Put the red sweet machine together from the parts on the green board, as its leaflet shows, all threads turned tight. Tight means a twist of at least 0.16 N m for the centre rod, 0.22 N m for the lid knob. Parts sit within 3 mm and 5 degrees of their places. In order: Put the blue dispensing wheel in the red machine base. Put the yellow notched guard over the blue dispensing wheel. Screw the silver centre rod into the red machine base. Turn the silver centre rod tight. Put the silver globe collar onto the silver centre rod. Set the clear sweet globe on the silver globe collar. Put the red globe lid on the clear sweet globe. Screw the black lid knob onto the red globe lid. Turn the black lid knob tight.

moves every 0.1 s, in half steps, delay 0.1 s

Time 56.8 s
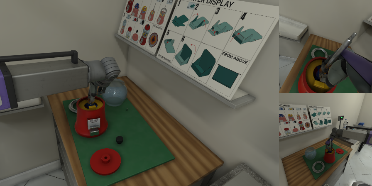C531 R461615420475596489482506598018t515529622i523562623m506562623r491530573l483531564e463564382

R500498496500554498500r500499496l501500496
R502498496500560498500t502513496r500499496l501500497
R500498494500564498500t503515495i499494498m499493497r500499496l501500497
R500498494502568500500t503516495i499493498m499492497r500499496l500500498
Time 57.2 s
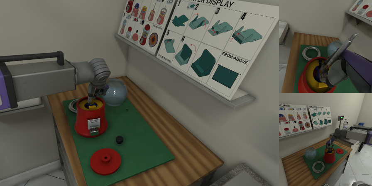C531 R461615420473596499522507597018t515529622i524562623m506562623r492529569l484530559e453564376

R500498494502572498500r500500496
R500498494500582498500i499492498r500500496l500501499
R498498494500594498500
R496498494500604500500
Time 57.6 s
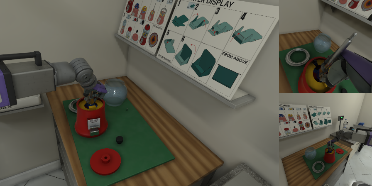C531 R461615420478596514571506570018t515529622i524562623m506562623r492528566l483531557e438564372

R496498494500608498500r500500497
R494498496498610498500
R494498496498612498500
R496498496498608498500
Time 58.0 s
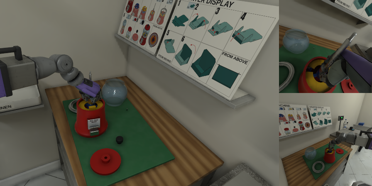C531 R461615419494596526600507500018t515530622i524563623m506562623r492528565l483531556e422564382

R496498498498598498500
R496498498498588498500
R496498498498578500500
R496498498498570500500
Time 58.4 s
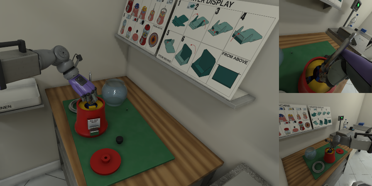C531 R461615419511596525580506441018t515529622i524562623m506562623r492528565l483531556e419564398

R498498498498566500500
R498498500498564500500
R498498500498564502500
R498498500500562502500
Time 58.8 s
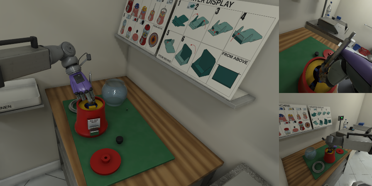C531 R461615419521596517546505411017t515529622i524562623m506562623r492528565l483531556e422565411

R498498500500562502500
R498498500498560502500
R500498500498556502500
R500498498500542502500
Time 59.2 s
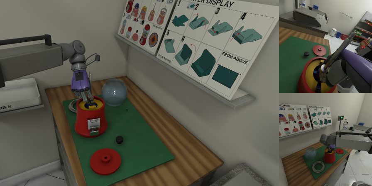C531 R460615420526596507506505400017t515529622i524562623m506562623r492528565l483531556e430565421

R500498498500522500500t501514495i499493498m500494497
Rt501515495i498492498m500493497
Rt501510497i499495499m500496498
R500498496500500502500
hold
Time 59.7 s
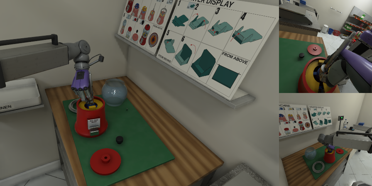C531 R460615420527596504496505400018t515529622i524563623m506562622r492528565l483531556e433565423

Rt501509498i499496499m500496499
R500498496500498500500t500503499i500498500m500499500r500500499l501500500
R500498496500494500500t500500499i500501500m500501500r500500499l499500500
R500498498500492500500t500500499r499500500l500500501
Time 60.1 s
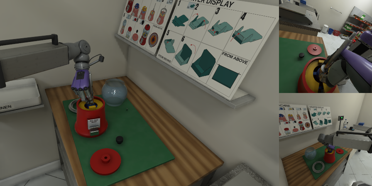C531 R460615419526596504498505400020t515528622i524563623m506562623r492528565l483531556e432565423

R500498498500490500500t500499500i500501500m500501500r499500500l500500501
R500498496500478500500i500502500m500502500r501500500l501500500
R502498496500462500500t500498500i500503500m500503500r501500500
R502498496502450500500t500497500i500505500m500504500
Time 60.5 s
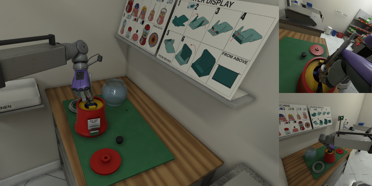C531 R461615419525597508513505401023t515526622i524565623m506565623r492528565l483531556e429565420

R502498496502442500500m500505500r499500502l500500502
R500498496500440500500t500499500i500503500m500504500r499500503l500500508
R502498496500438500500i500502500r499502509l500500506
R502498496500438500500l500501509
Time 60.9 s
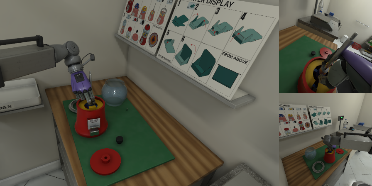C531 R461615419519597517552505415030t515524622i524570623m506570623r492529570l483531561e422564410

R502498496502438500500r500501505l500501505
R502498496502436500500r500501503l499501505
R504498496502432498500r500501503
R504498496502424500500
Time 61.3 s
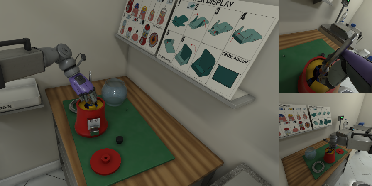C531 R461615419509597524585505447031t515524622i524570623m506570623r492531576l482532567e419564397

R504498498502416500500l500501503
R504498498502404500500
R506498498502394500500
R506498500502392500500
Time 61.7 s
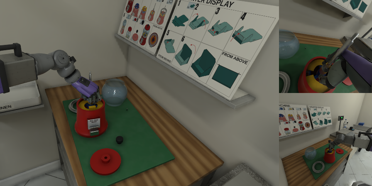C531 R461615420492597524599506510031t515524622i524570623m506570623r491531578l482532570e423564381

R506498502502390500500
R506498502502394502500
R506496502502396502500
R502496504504406502500
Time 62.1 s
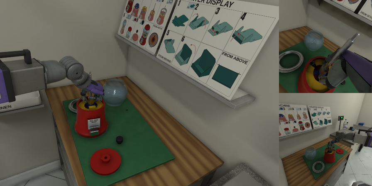C531 R461615420478597511566507575031t515524622i524570623m506570623r491531578l482532570e439564373

R502496504504418502500
R500498502502426504500
R500498502500432504500
R500498502500436502500
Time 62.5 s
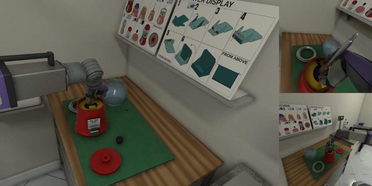C531 R461615420474597499518506598031t515524622i524570623m506570623r491531578l482532570e454564376

R500498502500438502500
R500498502500444502500
R498496500500452502500
R498496500500472502500
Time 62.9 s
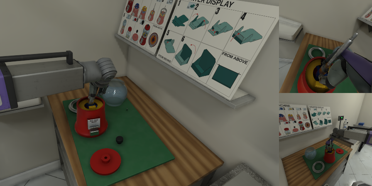C531 R461615420477597489479506598031t515524622i524570623m506570623r491531578l482532570e463564383

hold
R500498498500498502500
hold
hold
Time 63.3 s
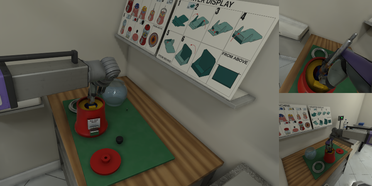C531 R461615420477596488474506596031t515524622i524570623m506570623r491531578l482532570e465564384

Rt500502500i500495500m500498500
Rt500504500i500494500m500496500
Ri500493499
Rt500504500i500493499m501496500
Rt500503500m501496500
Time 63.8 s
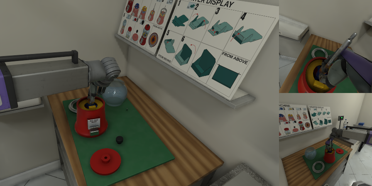C531 R461615420476596488474506596022t515527622i524564623m506566623r491531578l482532570e465564384

Rt500499500i500501500m500496500
Rt501500500i499501500m499500500
Rt501507498i499498499m500498499r500500499l501500500
Rt501512497i499494499m500495498r500499496l501499497
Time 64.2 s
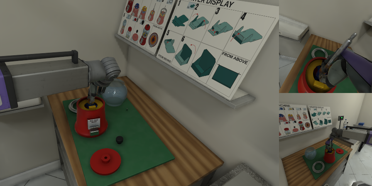C531 R461615420476596488474506596022t515527622i524563623m506564623r491531578l482532570e465564384

Rt500507498i499496499m500497498l502499496
R500498498500508500500t501508498i499496499m500496498r500499496
R500498498500524500500t501509497i499495499m500495498r500499496l502500496
R502498496500542500500t501511497r500499496l501499496
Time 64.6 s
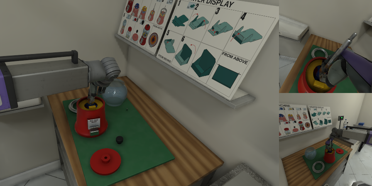C531 R461615420476596489478506597019t515529621i524562622m506564622r492530574l483531566e463564382

R502498496500554500500r500499496l501499496
R502498496500562498500r500499496l500499496
R500498496500564498500t502512496i499493498m499494498r500499496l501500497
R500498496500568498500t502514496m499493498r500499496l500500497
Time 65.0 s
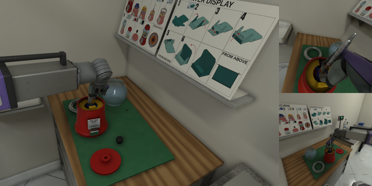C531 R461615420474596498517506598018t515529622i524562623m507564622r492529570l483530560e453564375

R500498494500572500500t502515495i499492498r500499496
R500498494500580500500t502516495r500500496l500501498
R500498494500592498500
R498498494500602498500i498492498
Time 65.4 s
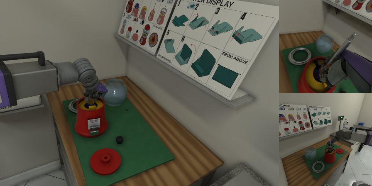C531 R461615420476596512565507576017t515530622i525562623m506562622r492528566l483531557e438564373

R496498494500608498500r500501497
R496500494500612498500
R496500496500612498500
R496498496498608498500
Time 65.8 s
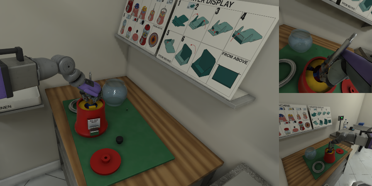C531 R461615419491596525599506510017t515530622i524562623m506562622r492529564l483531556e422564382

R496498496498598498500
R498498498498588498500
R498498498498580500500
R498498498498572502500
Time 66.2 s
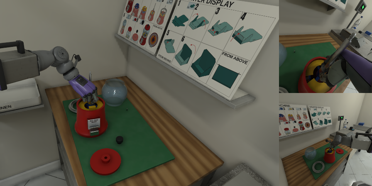C531 R461615419510596525584505446017t514530622i524562623m506562622r492529564l483531556e419564398

R498498498498566502500
R498498498498564500500
R498498498498564500500
R498498498498564502500
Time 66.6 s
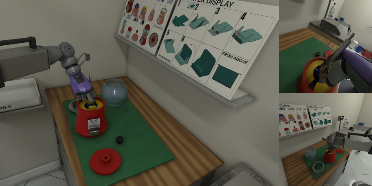C531 R461615419521596518551505414017t514530622i524562623m506562622r492529564l483531556e422565411

R498498498498564502500
R498498498498562502500
R498498498500556502500
R498498498500542502500
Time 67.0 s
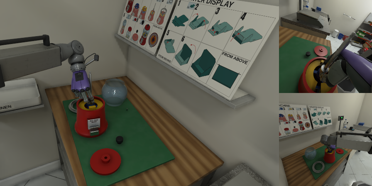C531 R461615420526596508510506401017t514530622i524562623m506562622r492529564l483531556e430565421

R500498498498522504500
Rt504513495m500496498
R500498496500502502500t503512497i498493499m501497499
Rt503511497i498494499
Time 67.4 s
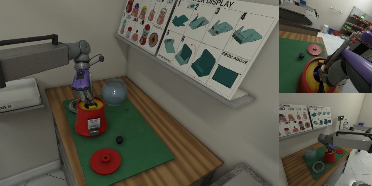C531 R461615420526596504496505400017t515530622i524562623m506562622r492529564l483531556e433565423

Rt503512496i498493498
Rt502511497i499494499m500497499
R500498496500496500500t501504499i500498500m500499500r500500499
R500498496500494500500t500499500i500501500m499500500r500501500
R500498496500494500500m500501500r499500500
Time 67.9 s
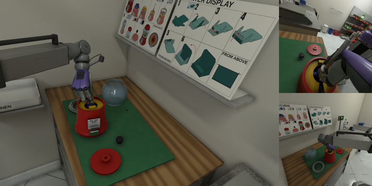C531 R460615419526596504497505400019t515528622i524562623m506563623r492529564l483531556e432565423

R500498498500492500500i500501500r500500499
R502498498500478500500t500499500i500501500m500502500r500500499
R502498496500462500500t500498500i500503500m500503500
R502498494500448500500t500495500i500507500m500506500r500500503l500500503
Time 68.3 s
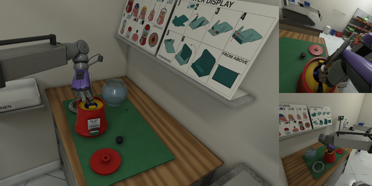C531 R461615419525596507509505401022t515527622i524564623m506565623r492529564l483531556e429565420

R500498494500442500500t500496500r499501505l499500505
R502498496500440500500t500498500r499500506l500500506
R502498496502440500500t500501500l500500509
R502498496502438500500r500501503l500500505
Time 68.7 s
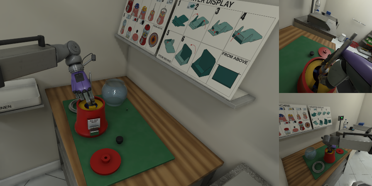C531 R461615419520597516547505412032t515523622i524571623m506570623r492529570l482531562e422564410

R502498496502438500500r500501503
R502498498500434500500r500501503l500501502
R504498498500430500500r500501503l500501502
R504498498502424500500r500501503l500501502
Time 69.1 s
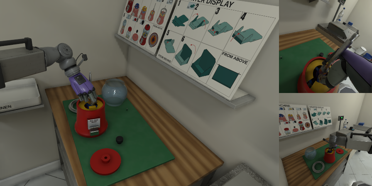C531 R461615419510597523581505442031t515524622i524571623m506570623r492531575l482532566e419564397

R504498498502416500500r500501503l500501502
R504498498502404500500l500500504
R506498498502394500500
R506498500502392500500
